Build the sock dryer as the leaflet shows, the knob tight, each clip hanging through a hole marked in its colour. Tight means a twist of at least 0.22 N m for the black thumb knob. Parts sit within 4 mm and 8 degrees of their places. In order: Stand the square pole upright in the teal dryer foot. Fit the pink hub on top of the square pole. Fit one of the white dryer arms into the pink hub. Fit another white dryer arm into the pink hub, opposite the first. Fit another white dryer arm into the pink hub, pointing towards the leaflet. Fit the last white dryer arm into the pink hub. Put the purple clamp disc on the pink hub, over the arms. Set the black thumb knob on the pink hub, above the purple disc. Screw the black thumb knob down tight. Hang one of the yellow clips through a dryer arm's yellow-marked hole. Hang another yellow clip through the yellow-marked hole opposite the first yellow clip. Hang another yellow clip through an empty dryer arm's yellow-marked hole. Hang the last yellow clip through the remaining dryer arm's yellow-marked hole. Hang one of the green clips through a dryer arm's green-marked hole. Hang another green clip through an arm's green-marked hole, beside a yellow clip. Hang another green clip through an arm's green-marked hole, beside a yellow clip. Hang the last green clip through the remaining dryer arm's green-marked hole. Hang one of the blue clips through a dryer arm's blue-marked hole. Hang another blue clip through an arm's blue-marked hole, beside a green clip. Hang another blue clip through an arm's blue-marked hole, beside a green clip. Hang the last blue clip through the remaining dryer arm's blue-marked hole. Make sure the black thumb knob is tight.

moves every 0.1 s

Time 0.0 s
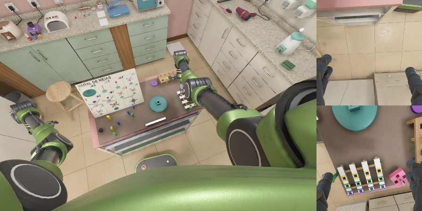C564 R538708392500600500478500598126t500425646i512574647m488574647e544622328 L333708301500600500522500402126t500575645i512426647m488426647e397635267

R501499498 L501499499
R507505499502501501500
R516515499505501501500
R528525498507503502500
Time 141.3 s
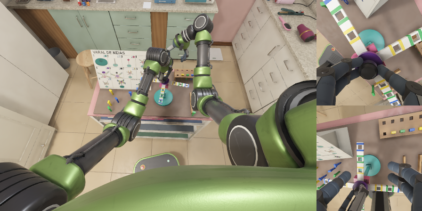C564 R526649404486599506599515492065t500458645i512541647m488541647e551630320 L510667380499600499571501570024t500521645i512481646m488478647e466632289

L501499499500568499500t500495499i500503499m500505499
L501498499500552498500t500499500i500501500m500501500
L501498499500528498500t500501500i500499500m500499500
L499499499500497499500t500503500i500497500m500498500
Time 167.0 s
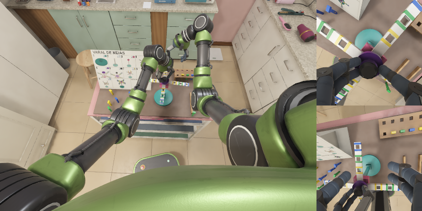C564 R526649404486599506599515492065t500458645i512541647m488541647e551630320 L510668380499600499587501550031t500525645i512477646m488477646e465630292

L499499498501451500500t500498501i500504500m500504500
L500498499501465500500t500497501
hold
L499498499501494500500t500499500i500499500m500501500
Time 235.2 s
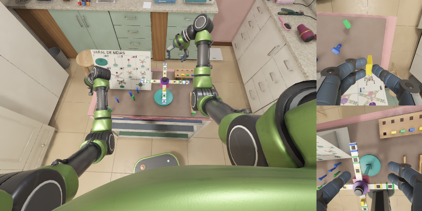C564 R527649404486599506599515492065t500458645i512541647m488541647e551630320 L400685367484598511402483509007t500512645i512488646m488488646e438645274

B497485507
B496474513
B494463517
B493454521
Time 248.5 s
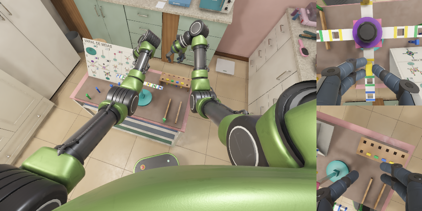C564 R525657407489598518598508518036t500474646i512526647m488526647e550632318 L473667393497599489410503544007t500513645i512488647m488488646e466612308

R498526505514479493500t500503500i500497500m500497500 L499513498t500499500i500502500m500501500
R499525505513479493500t500503499i500497499m500497499 L499506498t500501500i500499500m500499500
R500523505513478493500t500509498i500493499m500493499 L499500498t500502500i500498500m500498500
R500522505513478493500t500501500i500499500m500499500 L498496498t500503500i500496500m500496500
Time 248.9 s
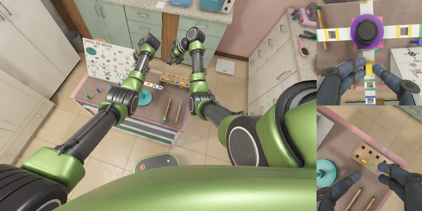C564 R525666409491595530591496540026t500479644i512522646m488522646e549634316 L473670393497599489410502544010t500514646i512486647m488487647e466612308

R501522504513478493500t500506498i500496499m500496499 L495487500501499499500t500504500i500495500m500495500
R501521503513478493500t500498501i500500501m500500501 L489477502502499497500t500506500i500495500m500494500
R502521503512478492500t500503500i500497500m500497500 L474474509504497492500
R502519503512478492500t500507498i500494499m500494499 L457477515507495488500
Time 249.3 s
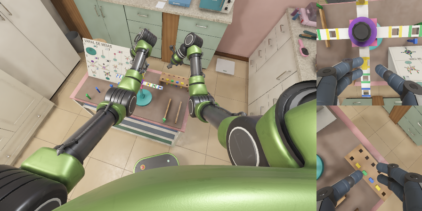C564 R526673411490591541578482560023t500481645i512520646m488520646e548635314 L469664395502600492410505543021t500520646i512481647m488481647e463613308

R502518502512478492500t500498501i500500501m500500501 L443485520509492485500
R502517501511477492500i500502501m500502501 L435490522511492484500
R502517501511477492500 L433493521511492483500
R503516500510477492500 L434494519511492484500
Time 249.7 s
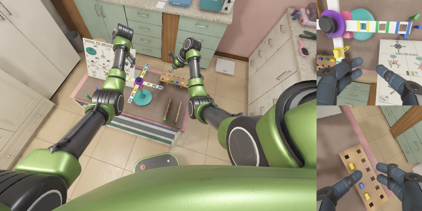C564 R527678412486586549559468574025t500479645i512521647m488521647e549636312 L450661403520598504408517536023t500521646i512481647m488481647e451616308

R503515499510477492500 L440493516511492485500
R503514499509477492500 L449494513510493488500
R503513499509477492500 L466496508507495492500
R503513498508477492500
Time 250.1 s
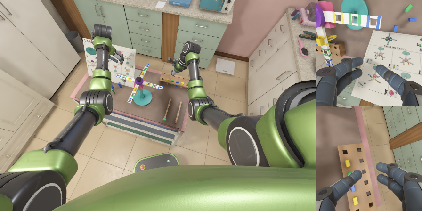C564 R528683413480582553536456582026t500478645i512521647m488521647e549637311 L435659408532594515409526532023t500521646i512481647m488481647e440617308

R504512498508476492500 L494499500
R504511497508476491500
R504510497508476491500
R503510496507476492500
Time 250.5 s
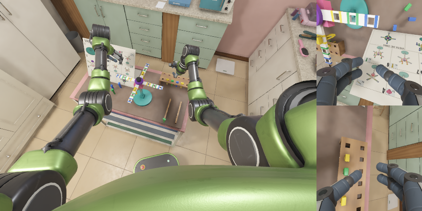C564 R529687412474580554509446584026t500478645i512521647m488521647e549638310 L434659408532593516409526531023t500521646i512481647m488481647e438617308

R503510496506476492500
R503509496506476492500
R503508495506476492500
R504507495506476492500
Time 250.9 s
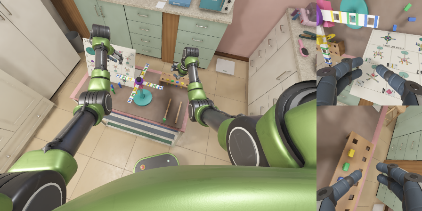C564 R529690411467579552485442580026t500478645i512521647m488521647e549638310 L434659408532593516409526531023t500521646i512481647m488481647e438617308

R504506495505476491500
R504506495505476491500
R504505495504475491500
R504505494504475492500
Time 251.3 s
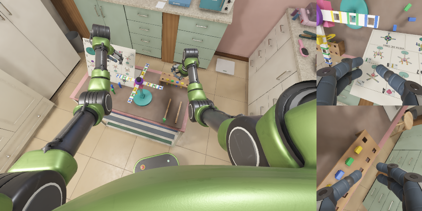C564 R531693410460580545456440567026t500478645i512521647m488521647e549638309 L434659408532593516409526531023t500521646i512481647m488481647e438617308

R504505494504475492500
R504504494504476492500
R505504495504476491500
R505503495503476491500
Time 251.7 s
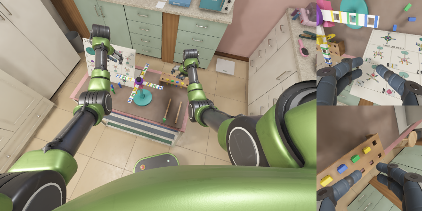C564 R532694408457582538438442552026t500478645i512521647m488521647e549638309 L434659408532593515409526531023t500521646i512481647m488481647e438617308

R505503495503475491500
R505502495503475492500
R505502494503475492500
R506501494503475492500
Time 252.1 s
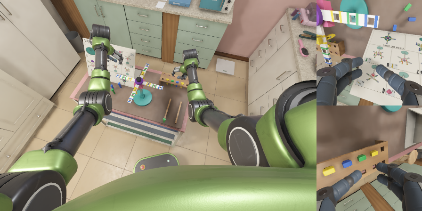C564 R534695407455585527419448528026t500478645i512521647m488521647e549638309 L434659408532593515409526531023t500521646i512481647m488481647e438617308

R506501495503476491500
R506501495503476491500
R506501496503476491500
R506501496503475491500
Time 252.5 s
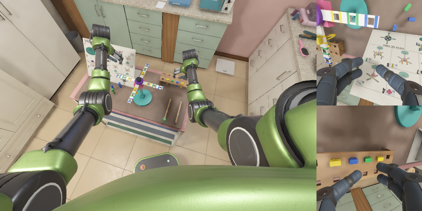C564 R536696405457589518410456503026t500478645i512521647m488521647e548639309 L434659408532593516409526531023t500521646i512481647m488481647e438617308

R506500496502475491500
R506501496502475491500
R506501496502476491500
R506501496503476491500
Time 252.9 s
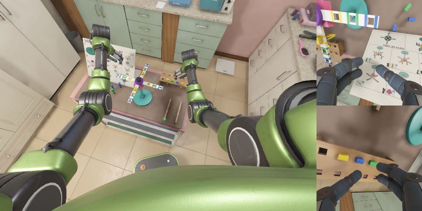C564 R538697404462592509409465477026t500478645i512521647m488521647e548639308 L434659408532593515409526531023t500521646i512481647m488481647e438617308

R506501496503476491500
R506501496503475491500
R507501497503475491500
R507501497503475491500
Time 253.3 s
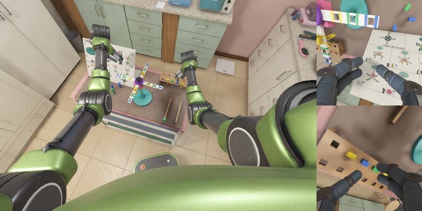C564 R540698403470595502416475452026t500478645i512521647m488521647e548640307 L434659408532593515409526531023t500521646i512481647m488481647e438617308

R506502497503476491500
R506502497503476490500
R506503497503476490500
R506503497503476490500
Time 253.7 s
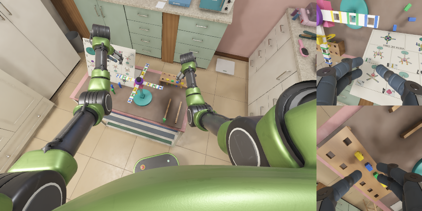C564 R542698403479598499428484433026t500478645i512521647m488521647e548641305 L434659408532593515409526531023t500521646i512481647m488481647e438617308

R506504497503476490500
R505504497503476491500
R505505497503476490500
R505506496503476491500
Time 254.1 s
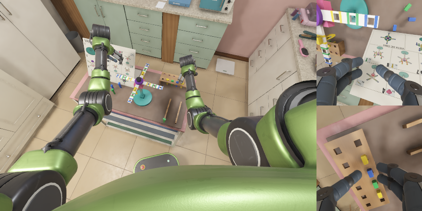C564 R545700402492600497450493414026t500478645i512521647m488521647e548643302 L434659408532593515409526531023t500521646i512481647m488481647e438617308

R504506496503478491500
R503505496503482492500
R502503497503488495500
hold
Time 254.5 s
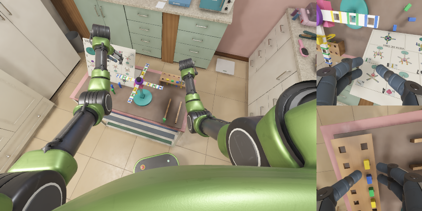C564 R546702401500600500467500406026t500478645i512521647m488521647e548645298 L434659408532593515409526531023t500521646i512481647m488481647e438617308

R500500499501497499500
hold
hold
hold
R503508501500499500500
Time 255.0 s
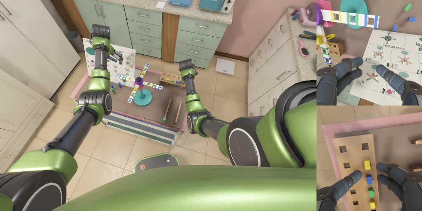C564 R546702401500600500468500405026t500478645i512521647m488521647e548645298 L434659408532593515409526531023t500521646i512481647m488481647e438617308

R505516502500497501500
R505522502
R504520502t500504500i500495500m500495500
R501514501500499500500t500505500i500494500m500494500
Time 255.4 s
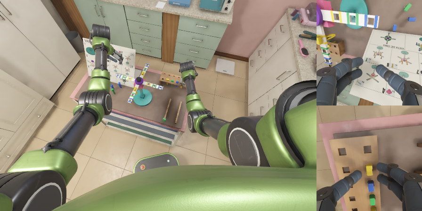C564 R547708402500600500471500404025t500479645i512521647m488520647e548644299 L434659408532593516409526531023t500521646i512481647m488481647e438617308

R500508500t500505500
Rt500505500i500494500m500494500
R500501498t500505500i500494500m500494500
R500501498t500505500i500494500m500494500
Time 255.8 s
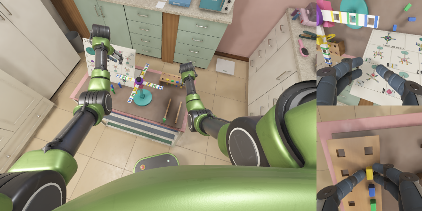C564 R548710403500600500471500404011t500485646i512513647m488513647e548644300 L434659408532593515409526531023t500521646i512481647m488481647e438617308

Rt500505500i500494500m500494500
R500501499t500502499i500497499m500497499
R500499499500501500500t500505497i500495497m500495497
R500493499t500508496i500493496m500492496
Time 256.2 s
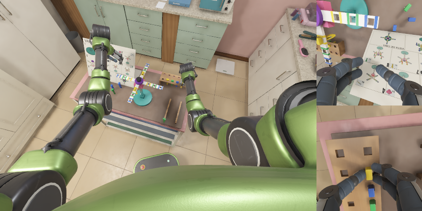C564 R548711403500600500471500404008t500486646i512512647m488512647e548644300 L434659408532593516409526531023t500521646i512481647m488481647e438617308

R500485500m500493497
R500478499t500508497i500493497m500493497
R500474499
R500473499
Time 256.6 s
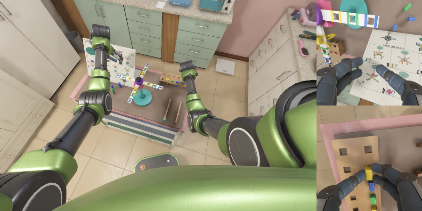C564 R548706402500600500470500405007t500487645i512511646m488511647e548644299 L434659408532593515409526531023t500521646i512481647m488481647e438617308

R500473499
R500474499
R500476499
R500482499
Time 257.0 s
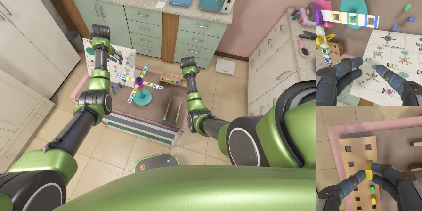C564 R548698402500600500470500405007t500487645i512511646m488511647e548644299 L434659408532593515409526531023t500521646i512481647m488481647e438617308

hold
hold
hold
hold
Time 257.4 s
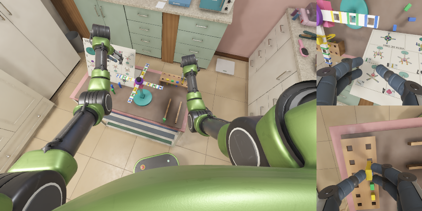C564 R548695402500600500470500405007t500487645i512511646m488511647e548644299 L434659408532593516409526531023t500521646i512481647m488481647e438617308

R487488494
R474477489
R459467484500500499500
R452463480499501499500
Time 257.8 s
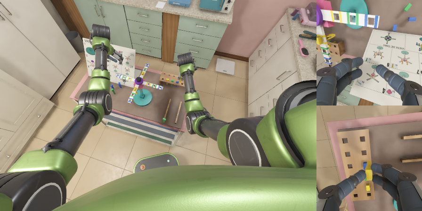C564 R540689400500600500470500405007t500487645i512511646m488511647e546645298 L434659408532594515409526531023t500521646i512481647m488481647e438617308

R448462478
R447461477
R447460477
R447459478499500501500 L500499499
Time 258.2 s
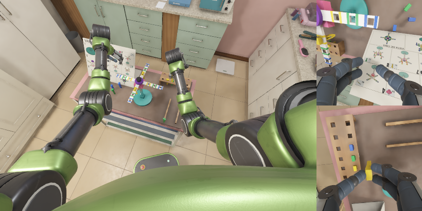C564 R523676393501600499469499405007t500487645i512511646m488511647e541645296 L434659408532593515409526531023t500521646i512481647m488481647e438617308

R448458479
R448457479
R448457478500499501500
R448459477
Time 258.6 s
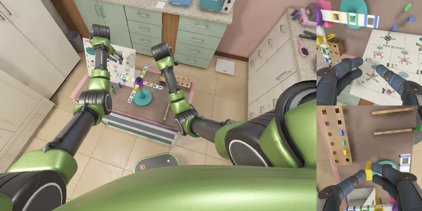C564 R506663386500600499470499405007t500487645i512511646m488511647e534643298 L434659408532593515409526531023t500521646i512481647m488481647e438617308

R447465473
R447471470
R451483469499500500500
R459492471
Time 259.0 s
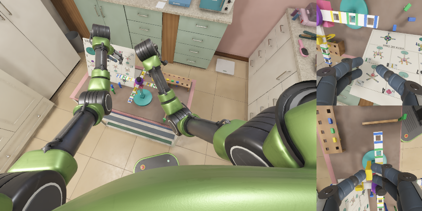C564 R490655378500600499470499405007t500487645i512511646m488511647e526641298 L434659408532593515409526531023t500521646i512481647m488481647e439617308

R473499479
R486501488499500500500
hold
hold
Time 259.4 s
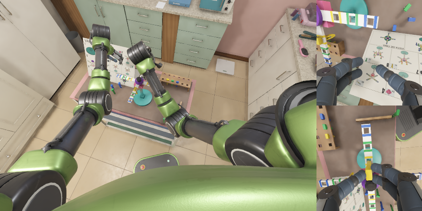C564 R485655374500600498470498405007t500487645i512511646m488511647e523641296 L434659408532593516409526531023t500521646i512481647m488481647e439617308

hold
R501499499
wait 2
R502499499
hold
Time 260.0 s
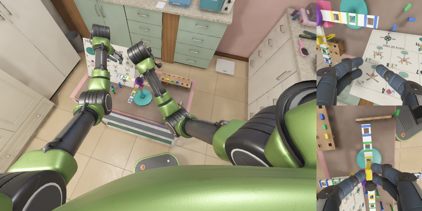C564 R485655374500600498470498405007t500487645i512511646m488511647e523641296 L434659408532593516409526531023t500521646i512481647m488481647e439617308

hold
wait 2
R499501498501500500500
R498503498502501500500
R498505498
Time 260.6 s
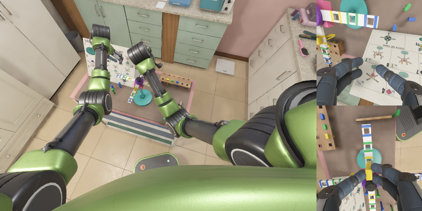C564 R485655374500600498470499405007t500487645i512511646m488511647e524641296 L434659408532593515409526531023t500521646i512481647m488481647e439617308

R499506498
R500506498501500500500
R501506499
R501507499
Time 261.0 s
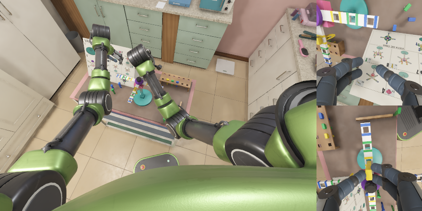C564 R485657373500600500470500405007t500487645i512511646m488511647e524642295 L434659408532593516409526531023t500521646i512481647m488481647e439617308

R501507499
hold
hold
hold
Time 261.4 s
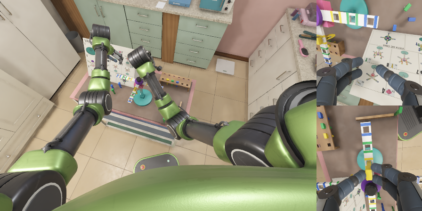C564 R485659373500600500470500405007t500487645i512511646m488511647e525643294 L434659408532593515409526531023t500521646i512481647m488481647e439617308

hold
R500508499500499500500 L485505500501500495500
R501516499501498499500 L470511501502500490500
R501523500 L458516501503499487500
R500525501501497499500 L458515501503499487500
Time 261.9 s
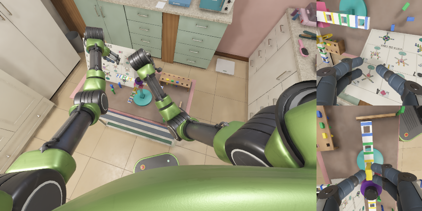C564 R485663374501600500471500404007t500487645i512511646m488511647e525643292 L428662409539591517411533531023t500521646i512481647m488481647e433616308

R500523501 L470510500503499491500
R501521500t500506497i500495498m500495498
Rt500502499i500498499m500498499
Rt500499500i500501500m500501500 L500499498500500500500
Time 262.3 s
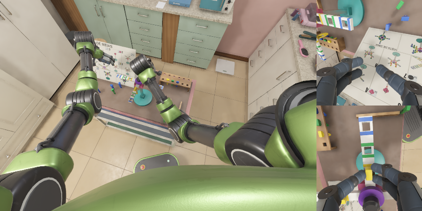C564 R485670374501600501473501404008t500486645i512512647m488511647e528645291 L421665409546587519414539532023t500521646i512481647m488481647e428615308

R502500499t500498500i500502500m500502500 L501499498
R501497500t500499500i500501500m500501500
R503487503t500498500i500502500m500502500
R507479508t500494500i500507500m500507500
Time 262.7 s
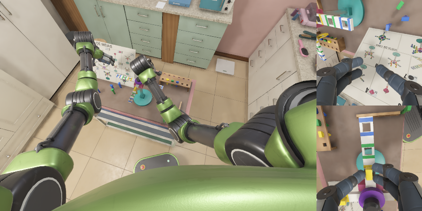C564 R485670374501600501473501404012t500485645i512514647m488513647e527645291 L420665409546587519414539532023t500521646i512481647m488481647e428615308

R517481522500502501500t500493500i500507500m500508500
R527493535500503501500t500495500i500506500
R534513542500504501500
R536530543501505501500m500501500
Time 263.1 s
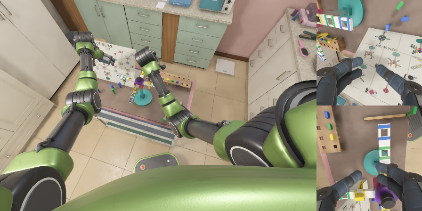C564 R492666384500600500471501404025t500478645i512520647m488521647e528642297 L420665409546587519414539532023t500521646i512481647m488481647e428615308

R535543539501505500500
R534548536501505500500
R534550534500504500500
R535550534500504500500
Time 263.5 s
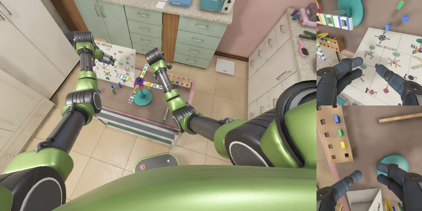C564 R502681396500600500466500406025t500478645i512521647m488521647e531641301 L420665409546587519414539532023t500521646i512481647m488481647e428615308

R537549534500504500500
R538546534501504500500
R536541530501504500500
R532535524501503500500
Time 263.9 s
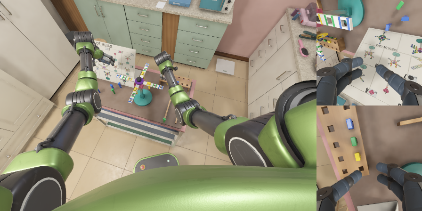C564 R514696407500600500462500408025t500478645i512521647m488521647e534637308 L420665409546587519414539532023t500521646i512481647m488481647e428615307

R522523515
hold
hold
hold
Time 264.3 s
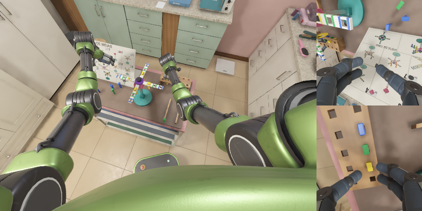C564 R519702411500600500460500408025t500478645i512521647m488521647e536635311 L420665409546587519414539532023t500521646i512481647m488481647e428615307

hold
hold
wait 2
L502499499
hold
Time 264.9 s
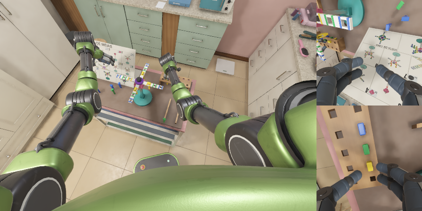C564 R519702411500600500460500408025t500478645i512521647m488521647e536635311 L420665409546587519414539532023t500521646i512481647m488481647e428615307

hold
hold
R500503499500497500500
R500507499500494500500
R500512499499491500500
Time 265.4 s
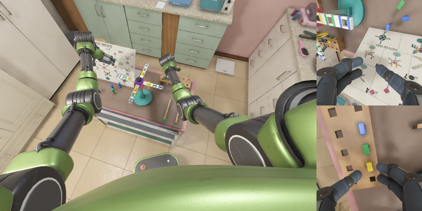C564 R519703411500600500462500407025t500478645i512521647m488521647e536635312 L421665409546587519414539532023t500521646i512481647m488481647e428615308

R500514499500490500500
R500516499500492500500
R501517499t500503501i500495500m500495500
R501513499t500504501
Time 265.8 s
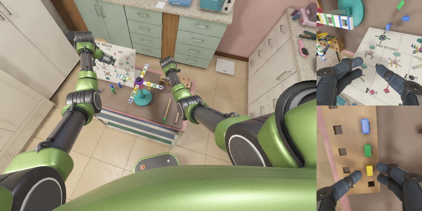C564 R519708411500600500471500404025t500479645i512520647m488520647e536635312 L421665409546587519414539532023t500521646i512481647m488481647e428615308

R501508499t500504500i500495500m500494500
Rt500506500i500494500m500494500
R500502499t500506500i500495500m500494500
Ri500495500m500494500
